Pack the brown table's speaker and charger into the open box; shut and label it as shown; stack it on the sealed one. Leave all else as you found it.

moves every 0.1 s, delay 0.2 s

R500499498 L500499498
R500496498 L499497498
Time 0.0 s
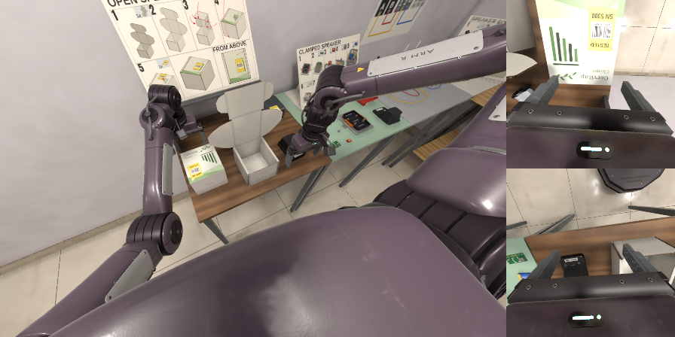C558 R544629342500600500408500460110e597518308 L438628355500600500408500460110e444600269 E477558

R500490499e498491502 L499490498e499489502
R499482499e497482503 L499481499e499480502
R499476498e498477502 L500475499e500476503
R500474498e499478500 L499475498e500476503
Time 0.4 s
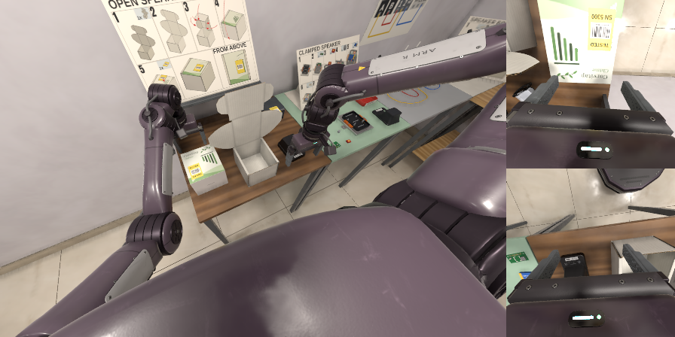C558 R545629342500600500408500460110e597519308 L438627355500600500408499460110e444601269 E477558

R500476499e498479501 L499477498e500477503
R500480499e498480502 L500479498e500478502
R500482498e497481503 L500481498e500478501
R499485498e496481505 L499485498e499479500
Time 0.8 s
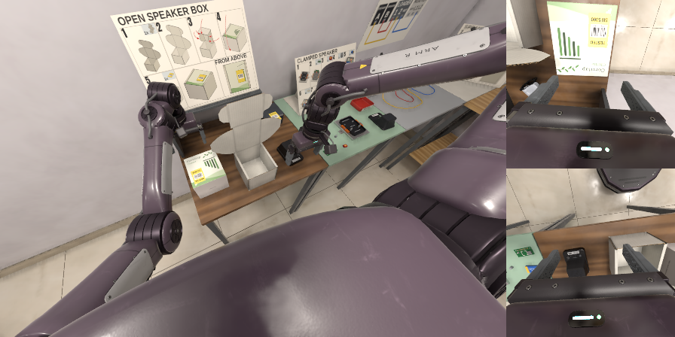C558 R544627342500600500408500460110e597518308 L438626355499600500408499460110e444600269 E477558

Re496489505 L499493498e499487501
hold
R500499499
hold
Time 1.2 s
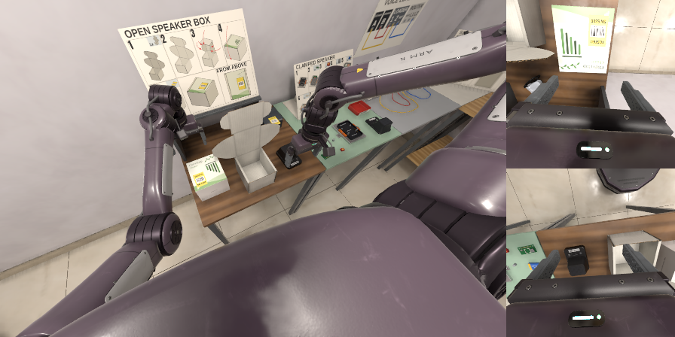C558 R544630342500600500408500460110e597518309 L438628355500600500408499460110e444600269 E477558

hold
hold
hold
R499499498501499501500
R497500498501498502500e505506499
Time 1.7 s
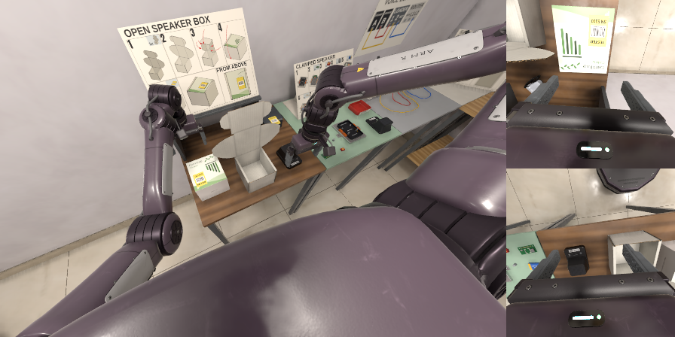C558 R544629342500600500408500460110e597518308 L438628355500600500408500460110e444600269 E477558

R496500498501497504500e508511498
R495500498501496505500e511514496
R493500499502496506500e513516495
R491500499503495507500e515520493
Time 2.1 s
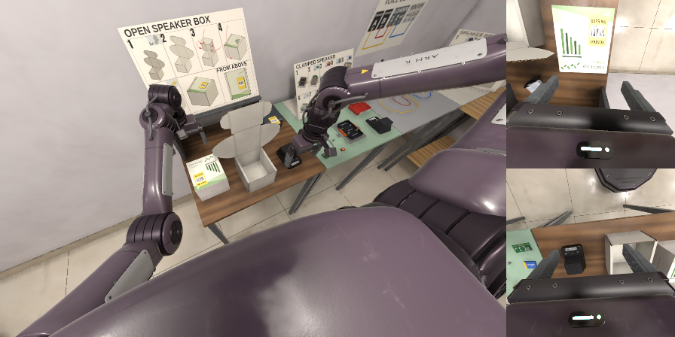C558 R543630342495600501410496457110e600521307 L438628355500600500408500460110e444600269 E477558

R491500498504494508500e516524490
R490500499505494508500e517527488
R490499500506494508500e517529486
R490499500506494509500e517532483
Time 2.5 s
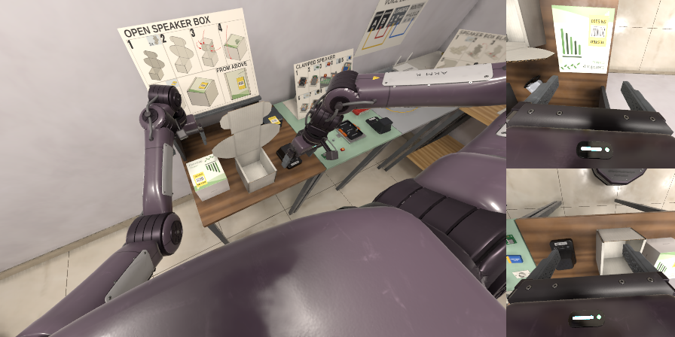C558 R539630342484599505414489450110e607530303 L438628355500600500408500460110e444600269 E477558

R489498501507494509500e515535483
R489497501508494509500e512537480
R490496502509494509500
R491495502509494508500
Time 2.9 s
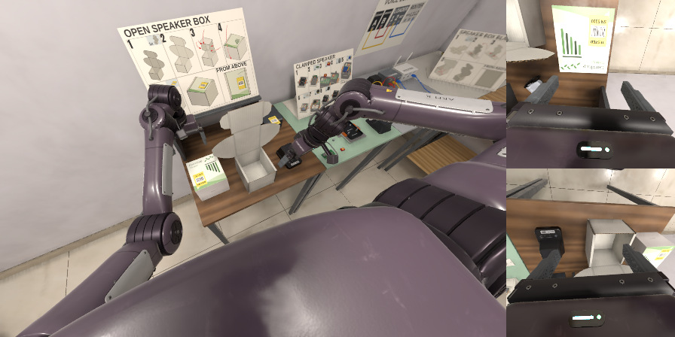C558 R535630343470595512421483440110e614545295 L438628355500600500408500460110e444600269 E477558

R492496502510495507500e503538476
R493496502510496507500e500541474
R494495502510497506500e496541474
R495495502510497505500e492538476
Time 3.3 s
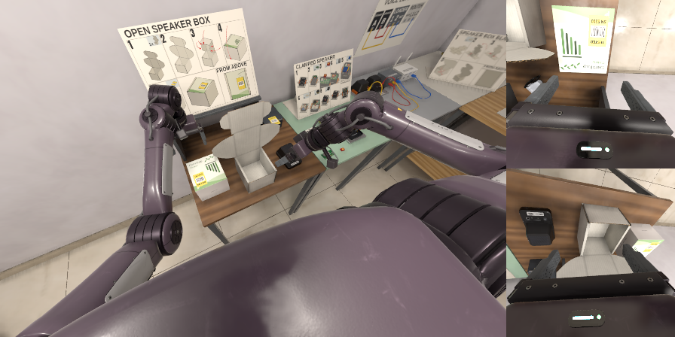C558 R531629345458588522429483432110e618564284 L438628355500600500408500460110e444600269 E477558

R496496502510498504500e489536476
R498497502509499504500e486535476
R498497501508499503500e485532478
R498497501508499502500e484528480
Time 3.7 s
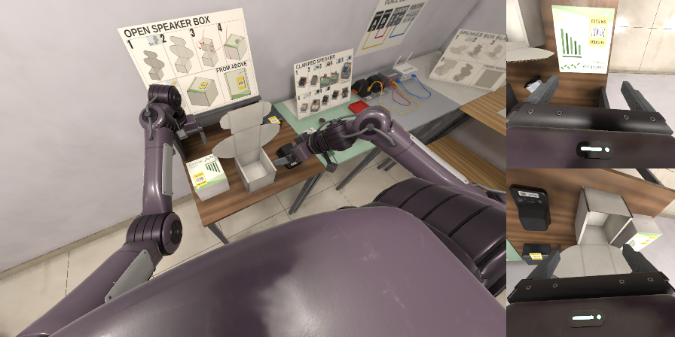C558 R529627347450580533433489427110e615581272 L438628355500600500408500460110e444600269 E477558

R499498500507500501500e483526481
R500499499506500501500e483523483
R500499499505500501500e485519486
R500499499504500500500e487516489
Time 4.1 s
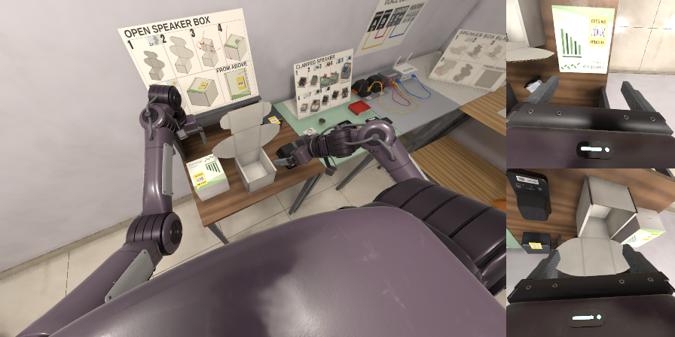C558 R529626347448574541434495425110e607594262 L438628355500600500408500460110e444600269 E477558

R500499499504500500500e488512492
Re491509494
R500500498501501500500
R499499498501501500500
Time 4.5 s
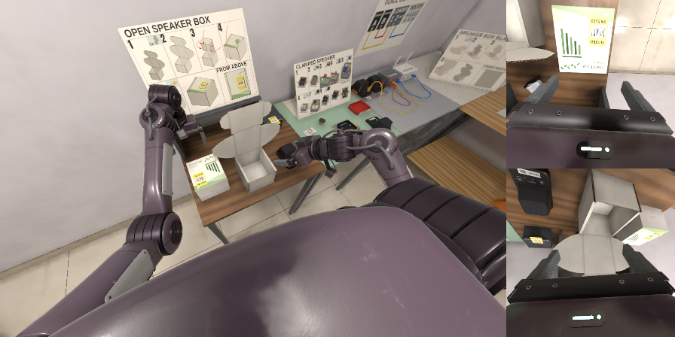C558 R529626348447571546434499425110e601601256 L438628355500600500408500460110e444600269 E477558

R499499498
hold
hold
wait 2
R500499498
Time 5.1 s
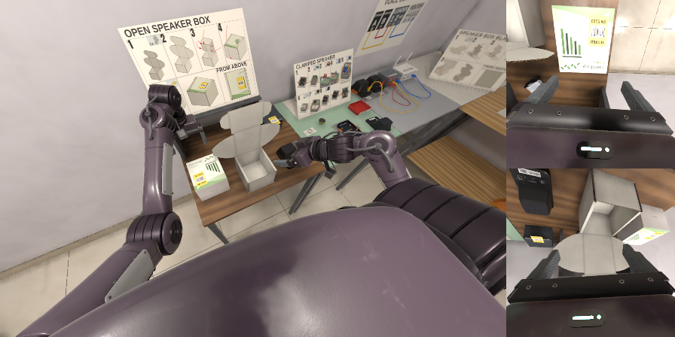C558 R529626348447571547433500426110e600602254 L438628355500600500408500460110e444600269 E477558

R500498497
hold
R499499498
hold
L499499498500500500494
R495502499500499499500 L497502495503500502500
R489505500499499499500 L493505490506500504500
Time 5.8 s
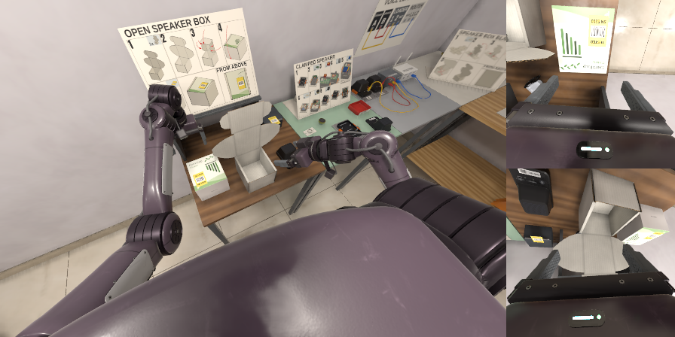C558 R529626347447571547433500426110e600602254 L438628355500600500408500460110e444600269 E477558

R486507500499500498500e496504515 L488508482509500507500
R485506500499500498500e495505515 L485510477512499509500
R485506500499499498500e496503515 L486512472514500509500
R486507500498499498500 L489511469514503508500
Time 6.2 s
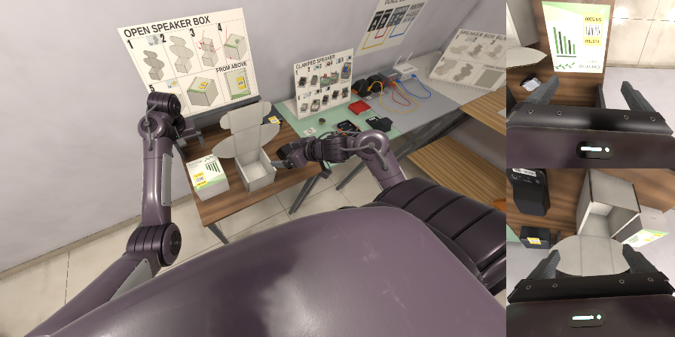C558 R525628348448573545434500425110e599603257 L435630351493599508408497460104e442606262 E477558

R486507500 L493511465513505506500
R486507500499499498500 L496511462513507504500
R486507500499499498500 L500511457512509502500
R486507500499499498500 L502510453512511501500
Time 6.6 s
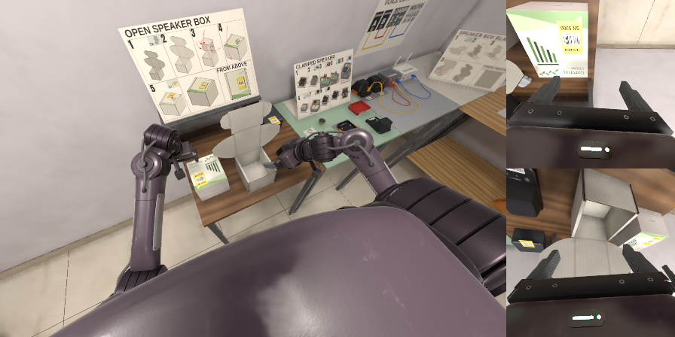C558 R519632349450575543435500424110e598604263 L430635339482594529408494462104e436618239 E477558

R486507500498499498500 L503509452512512500500
R486507500 L503509452512512500500
R486507501499500498500 L503510452512512500500
R485507500498500498500 L504510451512513500500e488468421
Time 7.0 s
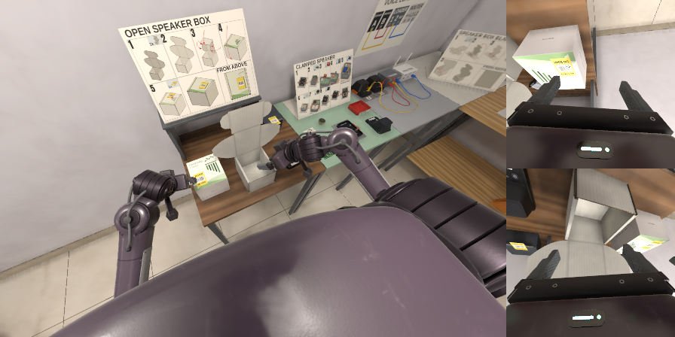C558 R513635349452577541436500423110e595606270 L431640319487586549403498477104e435622208 E477558

R485506501498499498500 L505510451512513500500e481455424
R486507501499499498500 L505510453512512500500e487448431
R491504500 L504506468508508500500e495463457
L502501487e498486485
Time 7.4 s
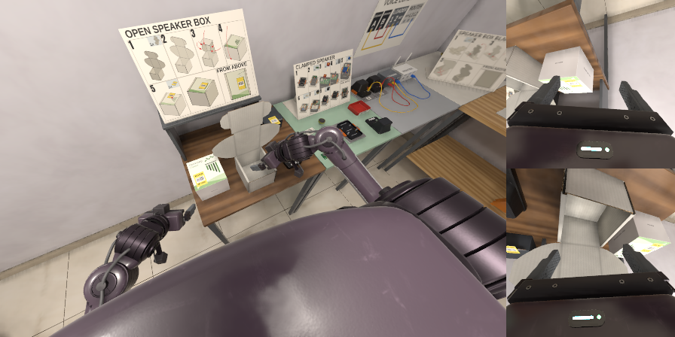C558 R507639351454580538436500423110e591608275 L433644298498576565400500496104e431608173 E477558

L501500499501500500500
hold
L500500499
hold
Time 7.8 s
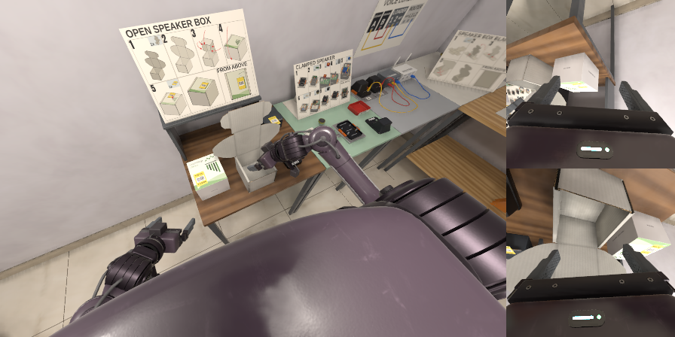C558 R505640351454580538437500423110e589609277 L434645291503570571400500503104e430598162 E477558

B503498493
B508493480
B514487464
R502502503 B520481450
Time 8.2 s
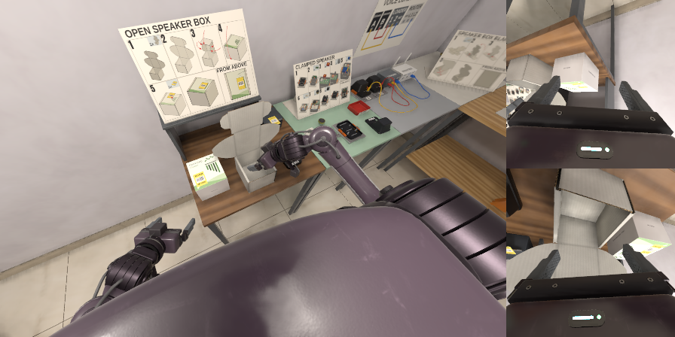C558 R505640351454580538437501423110e590609277 L434645291503570571400501503104e430598163 E477558

B524477439
B526475434
B526474432
B525475435
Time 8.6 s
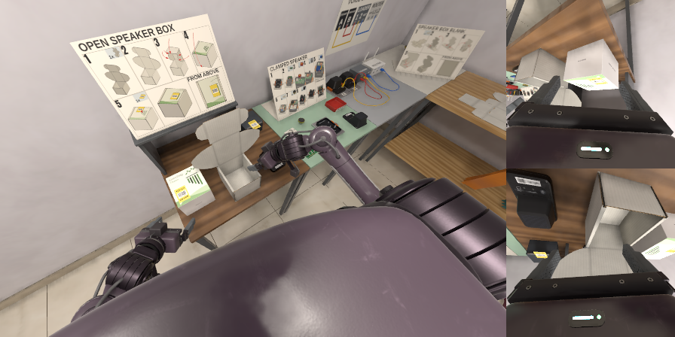C558 R505640351454580538436501423110e590609277 L434645291503570571400501503104e431599163 E477558

B522479442
B517483454
B512488469
B506495485
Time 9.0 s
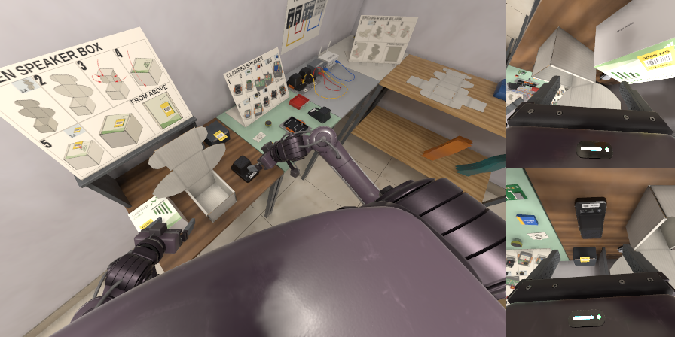C558 R505640350454580538437500423110e589609276 L434645290502571571400500503104e430598161 E477558

hold
hold
hold
hold
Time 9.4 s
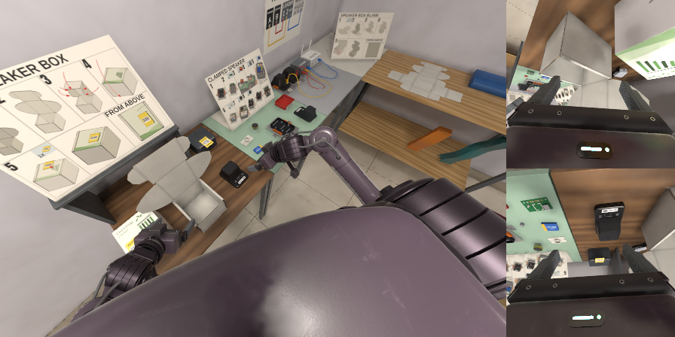C558 R504640350454580538437500423110e589609275 L433645290502571571400500503104e430598161 E477558

hold
hold
hold
hold
